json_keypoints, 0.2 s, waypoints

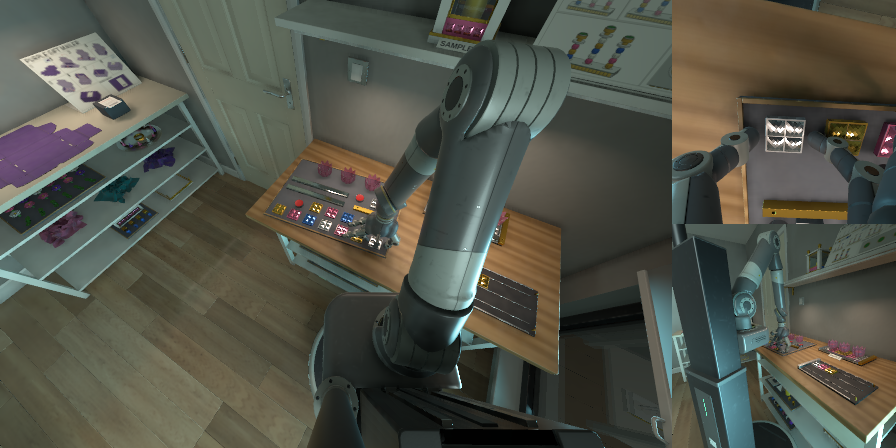R 422 -1 31, 1 0 -100, 37 93 0, 57, tips 0 -42 176, 30 124 157, 0 39 178, -30 122 160. Camera 8 157 825, 53 0 -85, 1 -100 0
{"arm": {"points": [421.6, -0.5, 151.2, 408.2, -36.6, 31.2, 436.4, 35.2, 31.2], "thumb": [0.0, -41.8, 175.6], "index": [30.3, 124.2, 157.4], "middle": [0.0, 38.6, 177.8], "ring": [-30.3, 121.7, 159.7]}}

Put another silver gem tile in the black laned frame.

{"arm": {"points": [421.9, -0.4, 150.4, 411.7, -28.4, 30.5, 433.2, 26.3, 30.3], "thumb": [0.0, -37.3, 176.1], "index": [30.3, 124.1, 157.4], "middle": [0.0, 34.1, 177.8], "ring": [-30.3, 125.5, 156.0]}}
